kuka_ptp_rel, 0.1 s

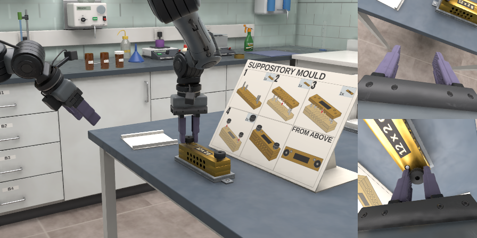R joints 39 1 -36 33 -45 -57 24, 536 -104 70, 0 0 -100, -71 70 0, 25. L joints 29 32 -114 109 61 -59 -141, 302 56 160, 64 -17 -75, -26 -97 0, 64. Torso joints 723. Base. Camera -487 -761 438, 80 54 -25, 56 -83 0

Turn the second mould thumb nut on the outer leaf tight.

R: PTP_REL {A1 -1.65, A2 -0.46, A3 2.97, A4 1.74, A5 3.07, A6 -2.46, A7 7.11}
R: GRIP(16.3)
